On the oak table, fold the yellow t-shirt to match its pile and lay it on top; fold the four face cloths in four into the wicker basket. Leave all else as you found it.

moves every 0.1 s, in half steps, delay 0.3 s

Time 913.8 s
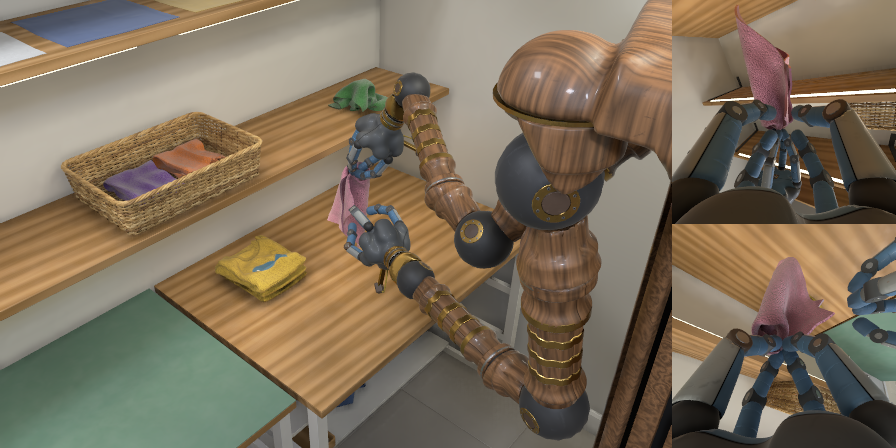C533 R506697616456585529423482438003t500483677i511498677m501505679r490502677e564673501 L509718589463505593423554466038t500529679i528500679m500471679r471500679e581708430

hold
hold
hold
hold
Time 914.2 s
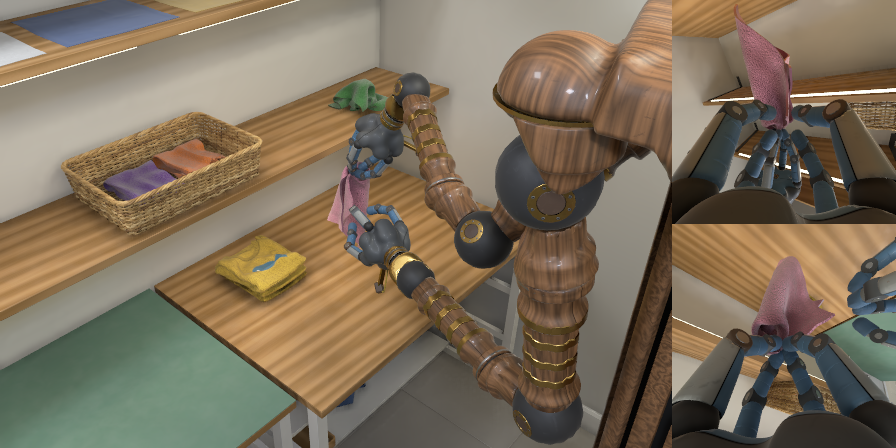C533 R506697616456585529423482438003t500483677i511498677m501505679r490502677e564673501 L509718589463505593423554467038t500529679i528500679m500471679r471500679e579708429

hold
hold
hold
hold
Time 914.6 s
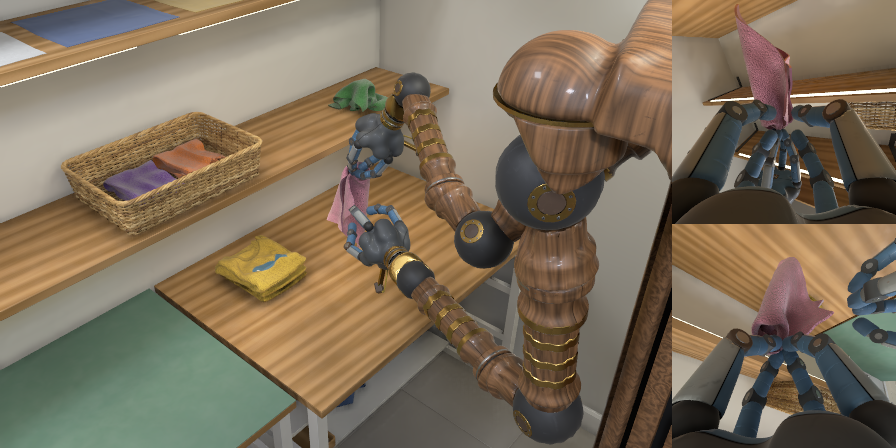C533 R506697616456585529423482438003t500483677i511498677m501505679r490502677e564673501 L509718589463505593423554467038t500529679i528500679m500471679r471500679e579708429

hold
L500498504
L498498510
L496498516
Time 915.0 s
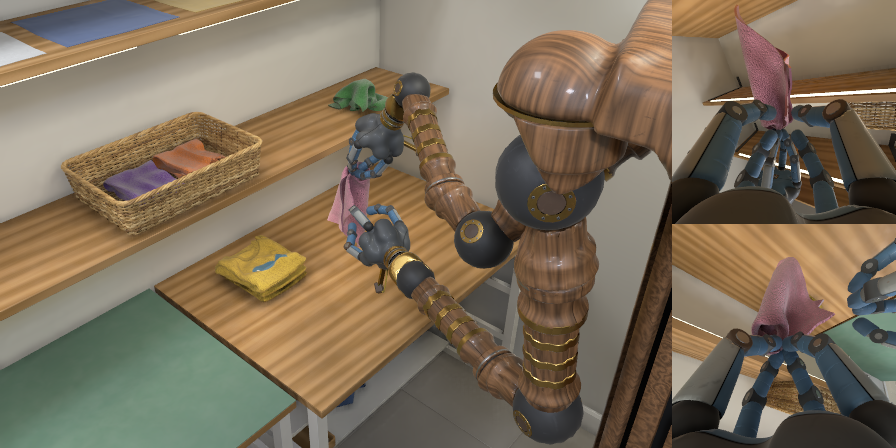C533 R506697616456585529423482438003t500483677i511498677m501505679r490502677e564673501 L509718589463505593423554466038t500529679i528500679m500471679r471500679e579708429

L496496520
L494496522
L494496524
L494496522
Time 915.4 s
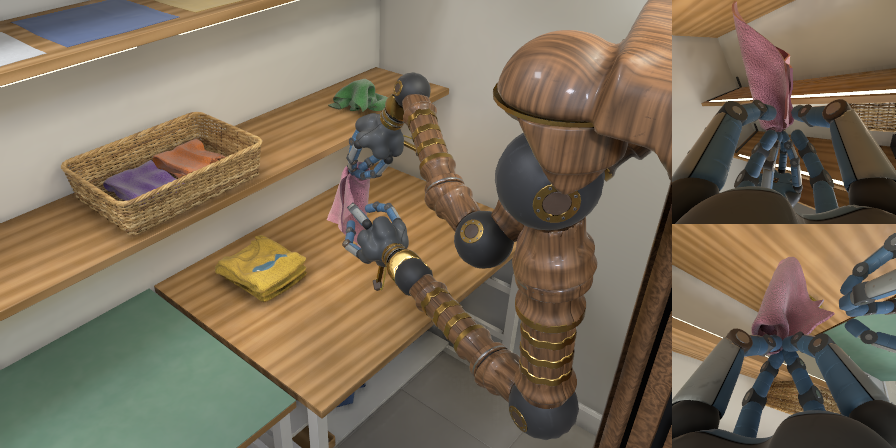C533 R506697616456585530423482438003t500483677i511498677m501505679r490502677e564673501 L508718592463505593423554466038t500529679i528500679m500471679r471500679e578708432

L494496520e474500520
L494498520
L494496520
L496496516
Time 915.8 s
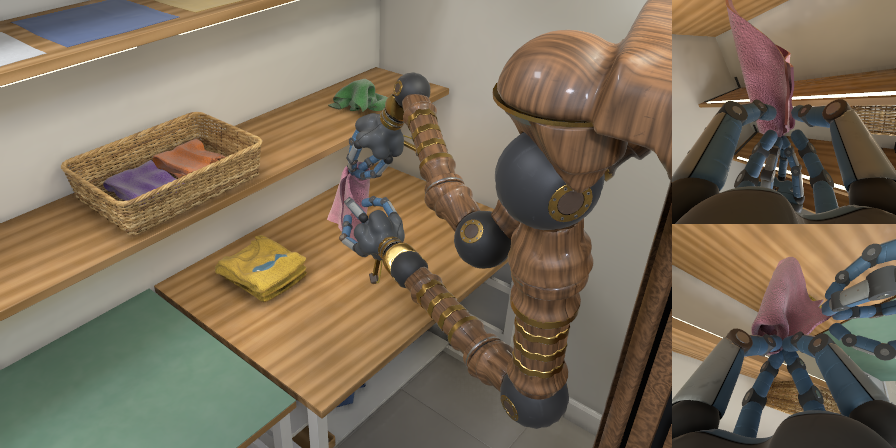C533 R506697616456585529423482438003t500483677i511498677m501505679r490502677e564673501 L506718598463505593423554466038t500529679i528500679m500471679r471500679e576708437

L498496512
L502496506
hold
hold
